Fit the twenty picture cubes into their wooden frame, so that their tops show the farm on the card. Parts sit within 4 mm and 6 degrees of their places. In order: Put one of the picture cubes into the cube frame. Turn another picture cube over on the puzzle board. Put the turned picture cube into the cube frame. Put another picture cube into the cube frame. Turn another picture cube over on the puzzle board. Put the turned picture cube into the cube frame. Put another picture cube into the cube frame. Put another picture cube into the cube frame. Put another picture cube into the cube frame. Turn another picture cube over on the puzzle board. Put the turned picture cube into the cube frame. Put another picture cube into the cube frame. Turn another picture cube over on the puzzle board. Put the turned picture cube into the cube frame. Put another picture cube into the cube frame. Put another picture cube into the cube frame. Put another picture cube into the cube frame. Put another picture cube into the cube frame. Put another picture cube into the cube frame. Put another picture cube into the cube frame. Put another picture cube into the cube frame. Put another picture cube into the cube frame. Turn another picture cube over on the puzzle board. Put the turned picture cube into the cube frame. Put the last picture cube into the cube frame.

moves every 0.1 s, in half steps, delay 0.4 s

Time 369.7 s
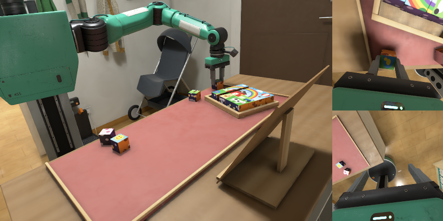C524 R376518345500600500412500453110e285484347 L554587513500600500414500450039e488504572

L484468450500506500500e516512489
L476482421500510500500
L471490402500512500500
L466498397500512500500
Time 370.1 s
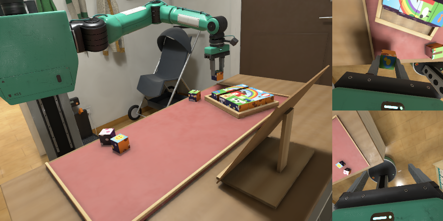C524 R376518346500600500412500453110e285484347 L553575511500600500413500450039e486503572

L469502411499510498500
L478506435498508499500
L486506464
L494502487
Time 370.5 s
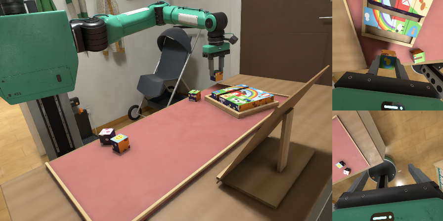C524 R376518345500600500412500453110e285484347 L547573490500600501409500458039e494506566

L497500497500500500500
L498498501
hold
L497498503
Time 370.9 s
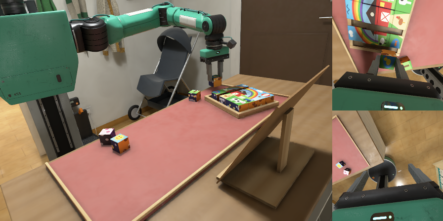C524 R376518345500600500412500453110e285484347 L545574483500600500408500460039e498507562

L495504504
L495514505
L495524504
L498530501
L498530494
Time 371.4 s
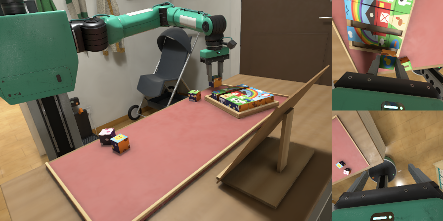C524 R376518345500600500412500453110e285484347 L545574483500600500408500460039e498507562

L503522487
L506510478
L508502477
L505498482
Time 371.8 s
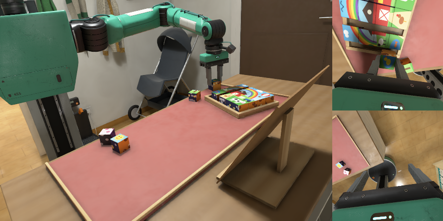C524 R376518345500600500412500453110e285484347 L545581483500600500408500460039e499507561

L502500493
L498504499
L496510501
L496518501
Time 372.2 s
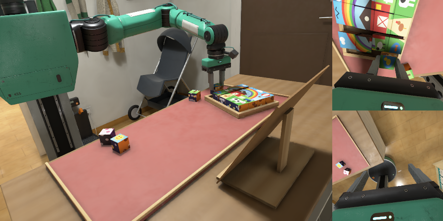C524 R376518345500600500412500453110e285484347 L547583479500600500408500460039e502509558

L494518500
L487510497
L484500494
L484498496
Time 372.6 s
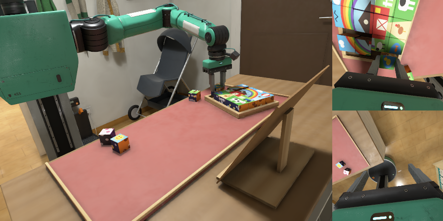C524 R376518345500600500412500453110e285484347 L547585479500600500408500460039e502509557

L489498497
L494500500
L496500499
hold
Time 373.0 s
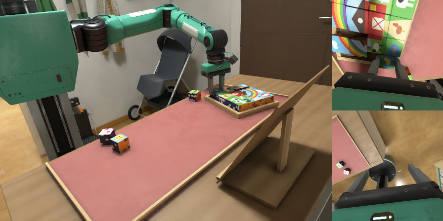C524 R376518345500600500412500453110e285484347 L545587478500600500408500460039e502509557

hold
L498498501500502500510
L498498501500502500507
L498498501500500500500
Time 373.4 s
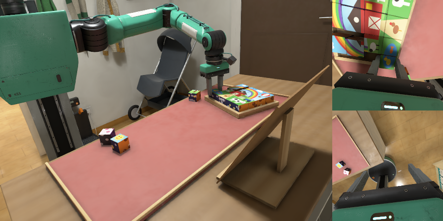C524 R376518345500600500412500453110e285484347 L544588477500600500408500460039e503509557

hold
L497492503
L497470503e496508507
L490446503500494500500e491506513
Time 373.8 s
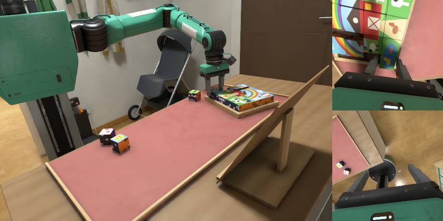C524 R376518345500600500412500453110e285484347 L544588477500600500408500461046e503509557

L458444514499468498500
L421458528500442500508
L400482536500426500500
L402500535500428500500
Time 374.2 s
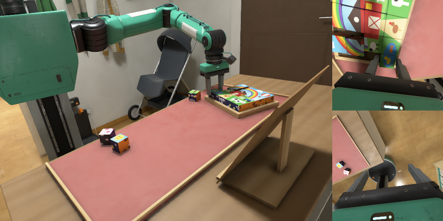C524 R376518345500600500412500453110e285484347 L544584478500600500408500460046e501509558

L435508522500454500500
L475502509500482500500
L496500501
hold
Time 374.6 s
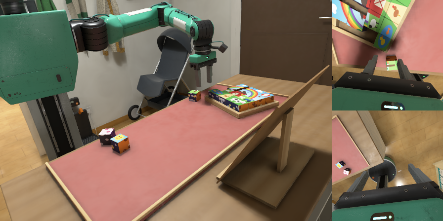C524 R376518346500600500412500453110e285484347 L526578484500600500437500423054e492505568

hold
hold
hold
L499518502
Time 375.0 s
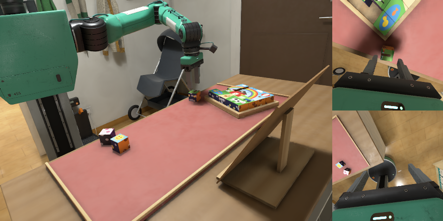C524 R376518345500600500412500453110e285484347 L523579485500600500443500418054e490504569

L499536504500498500500
L499542502
L498536501
L496526501e508508492
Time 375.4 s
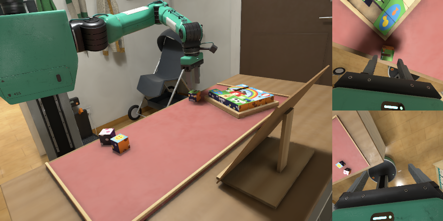C524 R376518345500600500412500453110e285484347 L523579485500600500443500418054e491504569

L497514503500500500481e505508495
L498506501e502506501
L498500501
hold
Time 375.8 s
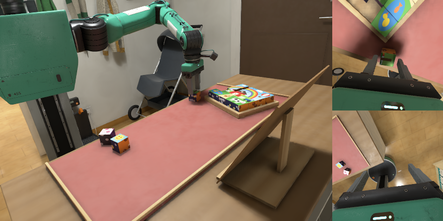C524 R376518345500600500412500453110e285484347 L523587485500600500444500417054e492504567

L498496501
L498480501
L498458501
L498440501
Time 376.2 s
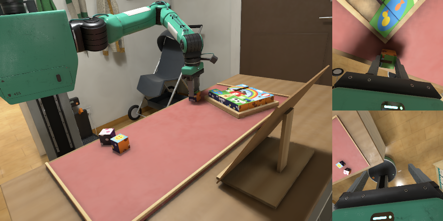C524 R376518346500600500412500453110e285484347 L523589485500600500444500417039e493505567

L501434502
L515442502500508500500
L534458503500518500500
L568476506500536500500
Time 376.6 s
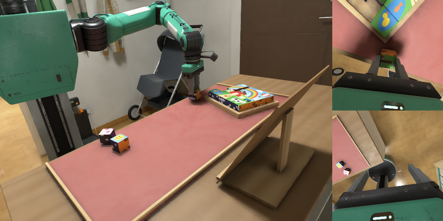C524 R376518345500600500412500453110e285484347 L523584485500600500444500417039e491504569

L595488507500550500500e529520476
L608496510500556500500
L604500509500554500500
L581506509502542499500
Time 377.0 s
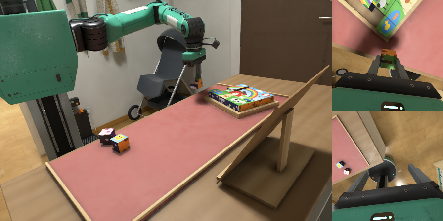C524 R376518345500600500412500453110e285484347 L528573486500600500437500423039e491504568

L551510505501528498500
L523506502
L507500502499504498500
hold
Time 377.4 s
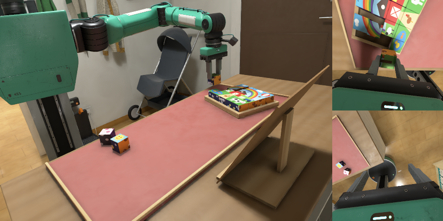C524 R376518345500600500412500453110e285484347 L552573488499600500411499455039e498508562

hold
L496516501
L496532501
L498538499
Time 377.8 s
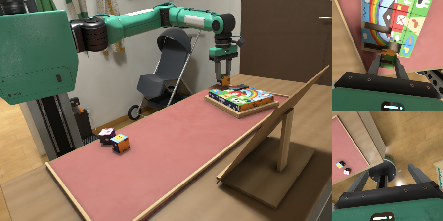C524 R376518346500600500412500453110e285484347 L555574488500600500408500460039e499508561

L502530493
L505518482
L508504475
L507498479
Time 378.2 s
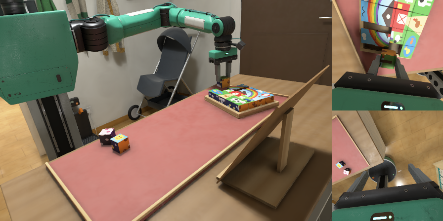C524 R376518345500600500412500453110e285484347 L555579488500600500408500460039e500508560

L503498489
L499502496
L498506499
L498516501
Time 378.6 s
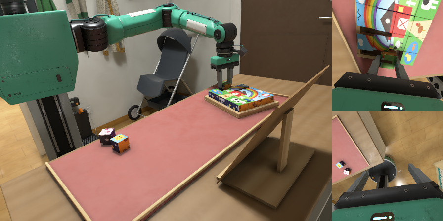C524 R376518345500600500412500453110e285484347 L557583484500600500408500460039e503509556

L498520501
L496516499
L494508500
hold
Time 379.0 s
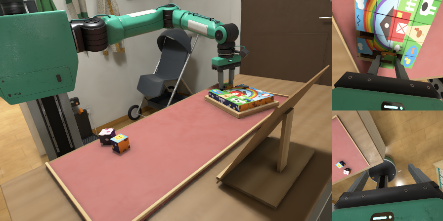C524 R376518346500600500412500453110e285484347 L557585483500600500408500460039e503510556

L496500501500502500500
hold
hold
L498500501501500502510
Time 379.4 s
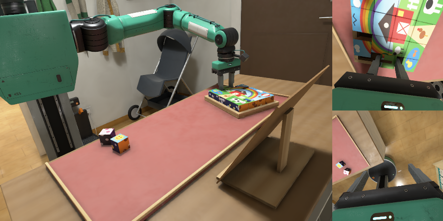C524 R376518345500600500412500453110e285484347 L557587483500600500408500460039e504509555

L498500501501500502507
L498494501500500500500
L498470501
L496446499
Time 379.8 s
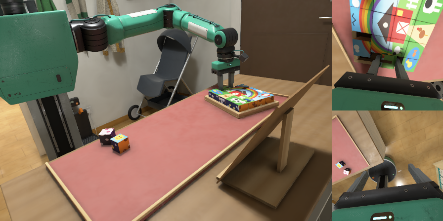C524 R376518345500600500412500453110e285484347 L557587483500600500408500461043e504510555

L481448491500502500500e496508507
L461464478500504500508e497508505
L430476457500508500500
L401482442500512500500
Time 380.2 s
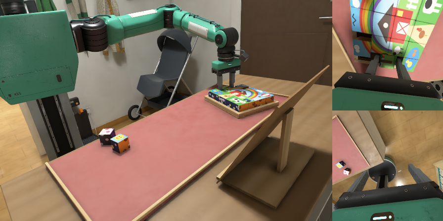C524 R376518345500600500412500453110e285484347 L557584483500600500408500461046e503509556

L386484434500514500500
L386488432500514500500
L385494430498516501500
L385496430498516501500
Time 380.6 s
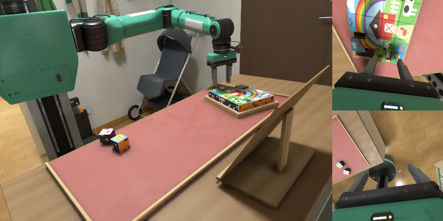C524 R376518345500600500412500453110e285484347 L544577475500600500406500466054e503510557

L385498430498514501500
L385498430500514500500
L386498432501514502500
L386496432501514502500
